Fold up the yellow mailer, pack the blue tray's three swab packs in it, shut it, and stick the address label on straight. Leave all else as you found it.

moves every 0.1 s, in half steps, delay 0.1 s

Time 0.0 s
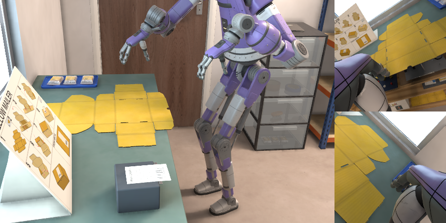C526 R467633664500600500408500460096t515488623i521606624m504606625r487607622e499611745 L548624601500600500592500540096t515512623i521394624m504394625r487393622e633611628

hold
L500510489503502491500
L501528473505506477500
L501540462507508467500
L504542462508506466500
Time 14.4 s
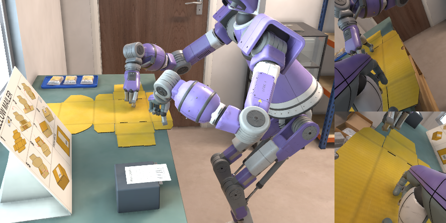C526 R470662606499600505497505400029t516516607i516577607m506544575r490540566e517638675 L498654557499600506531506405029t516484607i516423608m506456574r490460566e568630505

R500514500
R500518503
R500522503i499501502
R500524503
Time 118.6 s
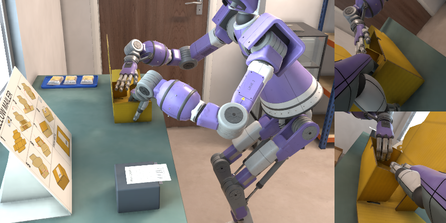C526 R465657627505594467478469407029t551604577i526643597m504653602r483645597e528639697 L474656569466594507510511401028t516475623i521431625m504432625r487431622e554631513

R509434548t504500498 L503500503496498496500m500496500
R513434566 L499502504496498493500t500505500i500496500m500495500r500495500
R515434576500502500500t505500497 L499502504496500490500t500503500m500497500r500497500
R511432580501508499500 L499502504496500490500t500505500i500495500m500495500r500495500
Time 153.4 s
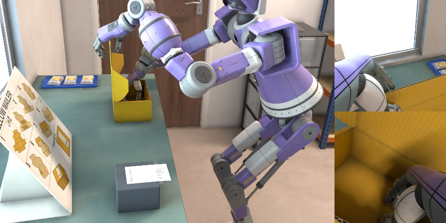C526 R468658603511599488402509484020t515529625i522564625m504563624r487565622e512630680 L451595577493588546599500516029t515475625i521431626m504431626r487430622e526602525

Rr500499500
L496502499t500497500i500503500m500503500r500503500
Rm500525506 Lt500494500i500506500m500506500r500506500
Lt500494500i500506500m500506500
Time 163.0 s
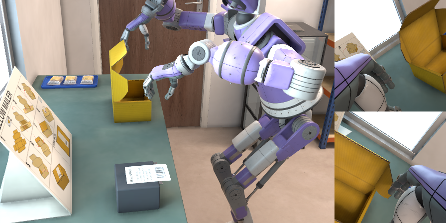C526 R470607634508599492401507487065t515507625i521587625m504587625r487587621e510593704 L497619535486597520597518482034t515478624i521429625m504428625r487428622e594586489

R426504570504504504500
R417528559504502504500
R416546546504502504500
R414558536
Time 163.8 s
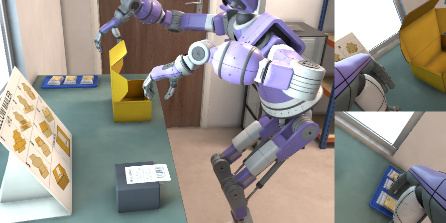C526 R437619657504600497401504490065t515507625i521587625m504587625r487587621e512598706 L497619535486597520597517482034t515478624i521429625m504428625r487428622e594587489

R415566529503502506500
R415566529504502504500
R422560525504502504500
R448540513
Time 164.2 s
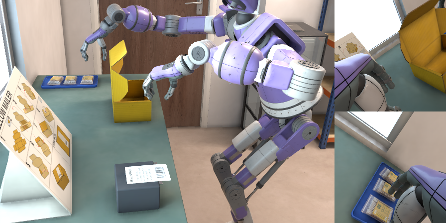C526 R419632664502600499400502491065t515507625i521587625m504587625r487587621e508601698 L497619535486597520597517482034t515478624i521429625m504428625r487428622e594587489

R480516503
hold
hold
hold
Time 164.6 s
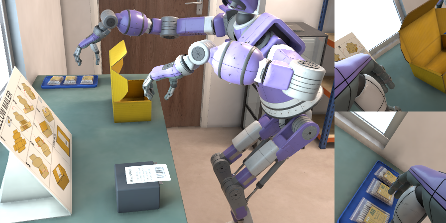C526 R412637666501600500400501492065t515507625i521587625m504587625r487587621e505601693 L497619535486597520597517482034t515478624i521429625m504428625r487428622e594587489

hold
L503500500
R500502497
hold
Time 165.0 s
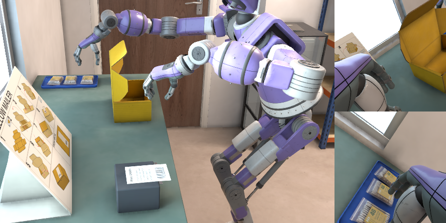C526 R412638666501600500400501492065t515507625i521587625m504587625r487587621e505602693 L497619535486597520597517482034t515478624i521429625m504428625r487428622e594586489

hold
hold
R497530494
R491560489
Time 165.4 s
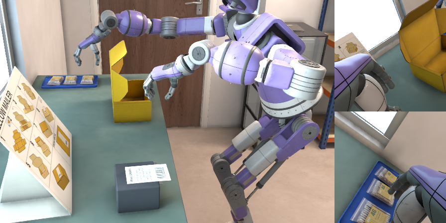C526 R412638665500600500400500492065t515507625i521587625m504587625r487587621e505602693 L497619535486597520597517482034t515478624i521429625m504428625r487428622e594586489

R490570487499500501500
R493562490
R497548494
R497534497
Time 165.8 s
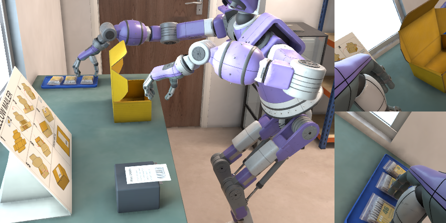C526 R410652663500600500400500492065t515507625i521587625m504587625r487587621e505607690 L497619535486597520597517482034t515478624i521429625m504428625r487428622e594586489

R490520499
R484510499
R487508499
R496514499
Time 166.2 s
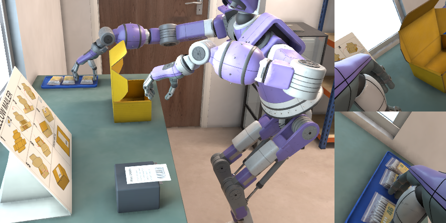C526 R408656663500600499400500492065t515507625i521587625m504587625r487587621e504609686 L497619535486597520597517482034t515478624i521429625m504428625r487428622e594586489

hold
L500500500
hold
Rt500501500i500498500m500497500r500497500
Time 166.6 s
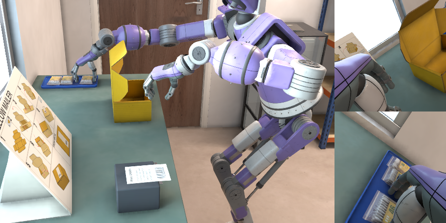C526 R408658663500600500400500492065t515507625i521587625m504587625r487587621e504609685 L497619535486597520597517482034t515478624i521429625m504428625r487428622e595586489

R500500500t500506500i500492500m500492500r500491500
Rt500510500i500488500m500488500r500488500
Rt500510500i500488500m500489500r500489500
Rt500510500i500495500m500495500r500495500
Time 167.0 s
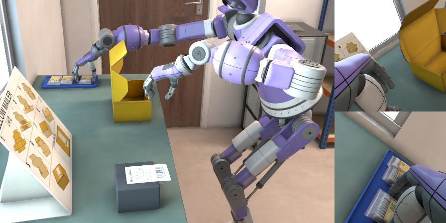C526 R408658663500600500400500492050t515513625i521578626m504578625r487577621e504609685 L497619535486597520597517482034t515478624i521429625m504428625r487428622e595586489

Rt500501500i500499500m500501500r500501500
Rt500506499i500498499m500501499r500500501
Rt500510498i500495499m500498499r500499500
Ri500494499
Rt500511498i500492499m500495499r500498499
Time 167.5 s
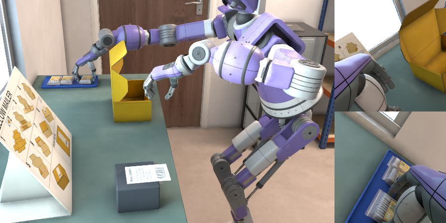C526 R408658663500600500400500492048t515514625i521577625m504577625r487576622e504609685 L497619535486597520597517482034t515478624i521429625m504428625r487428622e595586489

R500498500t500511499i500491499m500495499
R500484500
R500464500
R500440500e496470513
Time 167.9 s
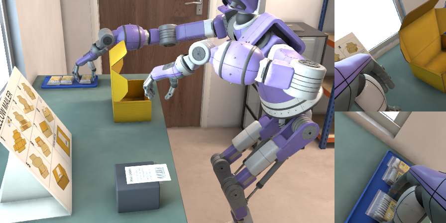C526 R408656663500600500400500492044t515515624i521575625m504575625r487575621e504609685 L497619535486597520597517482034t515478624i521429625m504428625r487428622e595586489

R499424501
R500416503
R501420499
R500448500
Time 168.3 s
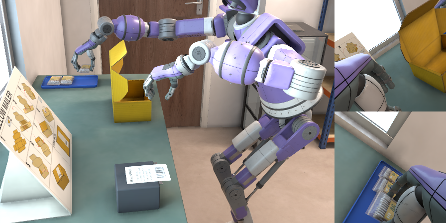C526 R408642663500600500400500492043t515516624i521574625m504574625r487575621e503602687 L497619535486597520597517482034t515478624i521429625m504428625r487428622e595586489

R500482500
hold
hold
R500500500
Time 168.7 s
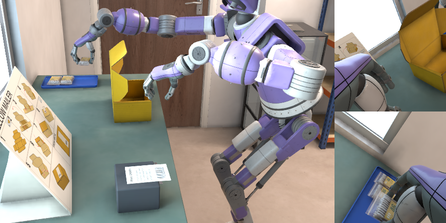C526 R408635663500600500400500492043t515516624i521574625m504574625r487574621e503599687 L497619535486597520597517482034t515478624i521429625m504428625r487428622e595586489

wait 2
R499498501
hold
R500500500
hold
R507500499t502510499
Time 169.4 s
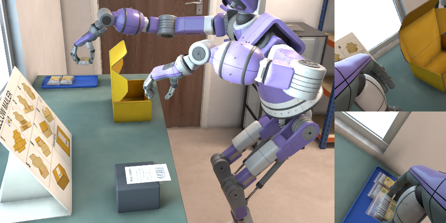C526 R408635663500600500400500492043t515516624i521574625m504574625r487574621e502599687 L497619535486597520597517482034t515478624i521429625m504428625r487428622e595586489

R538490490
R575482481
R597476478500498500500
R602476476e538508567
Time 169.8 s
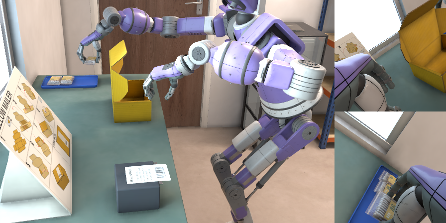C526 R418632660499600500400499492043t516516624i521574625m504574625r487574621e506601695 L497619535486597520597517482034t515478624i521429625m504428625r487428622e595586489

R599476473e535500556
R602478473500498497500e530498546
R602476473e527496541
R600478475500498497500e524492535
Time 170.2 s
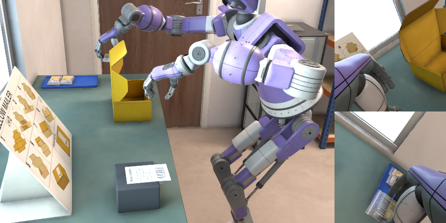C526 R439627655499600500400499490043t516516624i521574625m504574625r487574621e514603708 L497619535486597520597517482034t515478624i521429625m504428625r487428622e595586489

R602476473
R599476473500498497500
R596480468t500510499r500499500
R596480459499498499500
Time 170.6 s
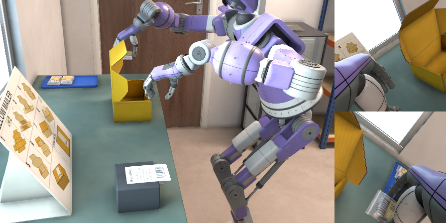C526 R461622649499600500401499489043t516516624i521574625m504574625r487574621e518601714 L497619535486597520597517482034t515478624i521429625m504428625r487428622e595586489

R584486445499498499500
R576492428500496497500
R549504413e453498440
R526512402e447486426
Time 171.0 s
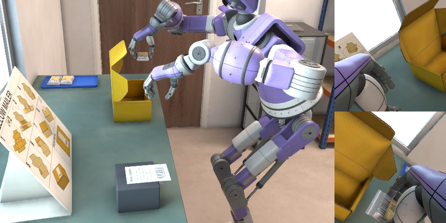C526 R478620636500600500401500487043t515516624i521574625m504574625r487574621e515601710 L497619535486597520597517482034t515478624i521429625m504428625r487428622e595586489

R503520400500498500500e451488419
R489524400500496500500e458502414
R479526401e465508410
R475526403500498500500
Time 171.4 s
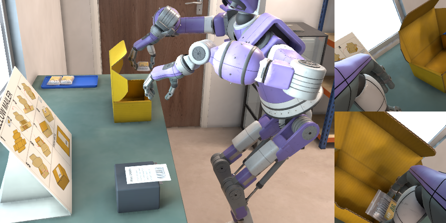C526 R477625615500600500401500486043t515516624i521574625m504574625r487574621e505600693 L497619535486597520597517482034t515478624i521429625m504428625r487428622e594586489

R475526403
R476528401499498501500
R476528401499496501500
R476526407
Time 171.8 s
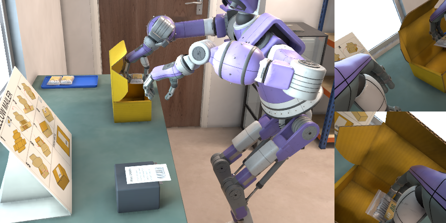C526 R472630594500600500401500485043t515516624i521574625m504574625r487574621e500602673 L497619535486597520597517482034t515478624i521429625m504428625r487428622e594586489

R484516439e498498448
R493508476
hold
hold
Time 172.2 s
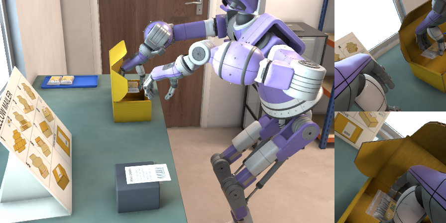C526 R469633583500600500401500484043t515516624i521574625m504574625r487574621e499602661 L497619535486597520597517482034t515478624i521429625m504428625r487428622e594587489

R499538501
R500574500
R499578501
R499564501
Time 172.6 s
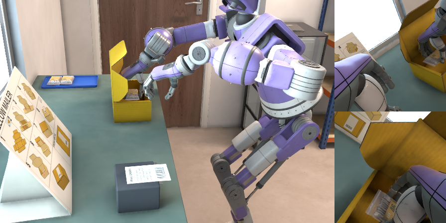C526 R469643583500600500401500484043t515516624i521574625m504574625r487574621e500607662 L497619535486597520597517482034t515478624i521429625m504428625r487428622e595586489

R500552500t499510498m501498500
R500542500e504514504
R500536500
R500532500t500507499i500495499m500498500
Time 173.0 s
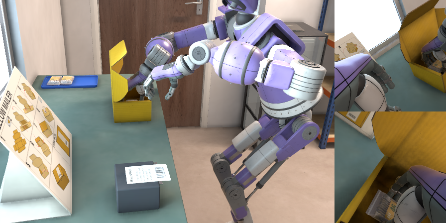C526 R469654583500600500401500484043t515516624i521574625m504575625r487574621e502612663 L497619535486597520597517482034t515478624i521429625m504428625r487428622e595586489

R500520500t500502500i500498500m500499500
R500506500t500499500i500501500m500501500r500501500
Ri500502500m500502500
Rt500499500i500502500m500502500r500502500
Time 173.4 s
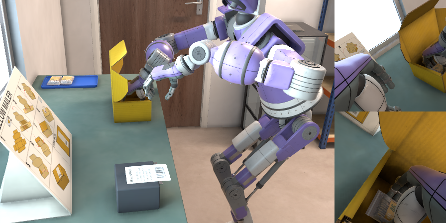C526 R469657583500600500401500484046t514514624i521575625m504575625r487575621e502614663 L497619535486597520597517482034t515478624i521429625m504428625r487428622e595586489

Rt500498500i500502500m500503500r500503500
Rt500495500i500506500m500506500r500507500
Rt501493500i500508500m500508500r500509500
Rt501496500
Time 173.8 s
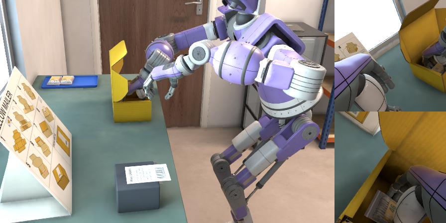C526 R469657583500600500401500484055t514511624i521580625m504581625r487580621e502614663 L497619535486597520597517482034t515478624i521429625m504428625r487428622e595586489

hold
hold
hold
R500478500
R501456501
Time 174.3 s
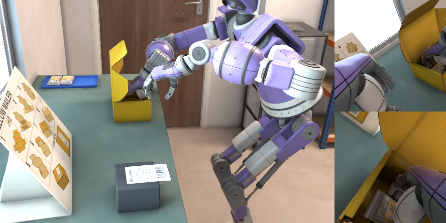C526 R469657583500600500401500484062t515508624i521585625m504585625r487585621e502614663 L497619535486597520597517482034t515478624i521429625m504428625r487428622e595586489

R504432501
R507424501e489460497
R517418503e489456497
R528420505e491460497
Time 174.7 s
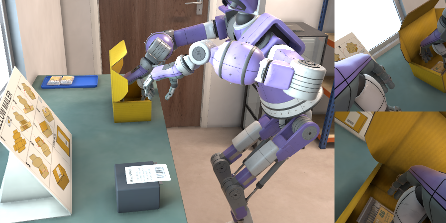C526 R470645583500600500401500484062t515508624i521585625m504585625r487585621e500608663 L497619535486597520597517482034t515478624i521429625m504428625r487428622e595586489

R544430507e494468497
R554442508e494466500
R537468505e496476501
R514488503e497488500
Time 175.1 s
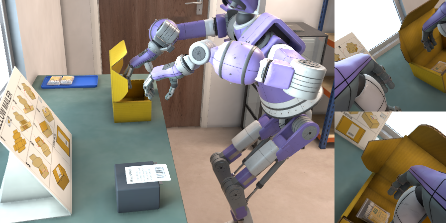C526 R479629585499600500401499484062t515508624i521585625m504585625r487585621e499601662 L497619535486597520597517482034t515478624i521429625m504428625r487428622e595586489

hold
hold
hold
B501497504
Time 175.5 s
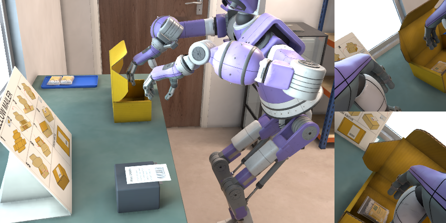C526 R480628585500600500401500484062t515508624i521585625m504585625r487585621e499599662 L497619535486597520597517482034t515478624i521429625m504428625r487428622e594586489

B503491510
B505484518
B507478524
B509473530
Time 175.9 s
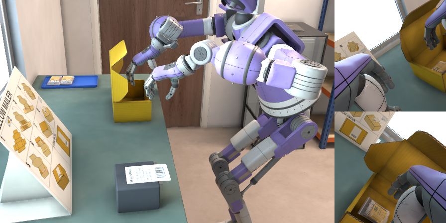C526 R480628585500600500402500481062t515508624i521585625m504585625r487585621e496599663 L498619535486597520597518485034t515478624i521429625m504428625r487428622e596586492

R499500501 B510470534
B511467539
B512466540
B512465540
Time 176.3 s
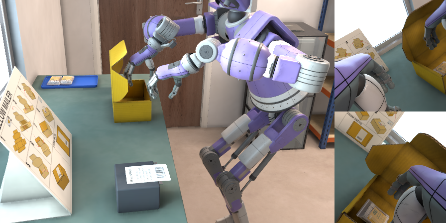C526 R477628585500600500404500471062t515508624i521585625m504585625r487585621e486599663 L500619537484597518598517494034t515478624i521429625m504428625r487428622e603586504

B511466538
B511468536
B510471533
B508476527
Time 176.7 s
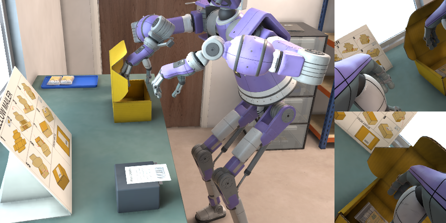C526 R475628584500600500408500460062t515508624i521585625m504585625r487585621e474599663 L503619539482597516598518506034t515478624i521429625m504428625r487428622e609586518

B506481522
B504488514
B502494507
hold
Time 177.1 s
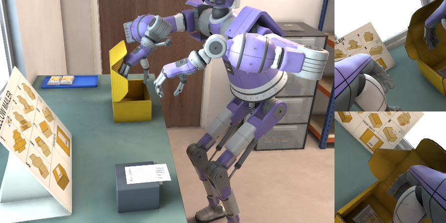C526 R473628584500600500411500454062t515508624i521585625m504585625r487585621e467599662 L504619541481597515598517512034t515478624i521429625m504428625r487428622e611586527

hold
hold
hold
R516468530500506500500e490460516
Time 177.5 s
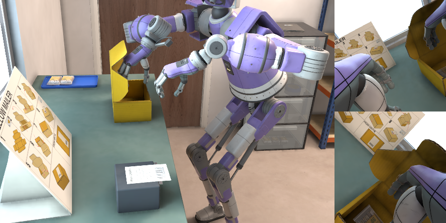C526 R473628583500600500411500454062t515508624i521585625m504585625r487585621e467599662 L505619540481597515598517512034t515478624i521429625m504428625r487428622e611586527

R530436558500510500500t500498500i500502500m500502500r500503500e485416530
R538422573500514500500e488392538
R536424575500514500500e496388541
R532426576501514499500e505388549
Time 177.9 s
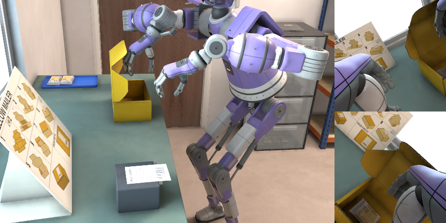C526 R478617593500600499408499460065t515507624i521586625m504586625r487588621e465585668 L505619540481597515598517512034t515478624i521429625m504428625r487428622e611586527

R523428579501514499500e513386563
R501440585501516499500e518404582
R477454592501516499500e521424604
R447482585501514499500e512470607
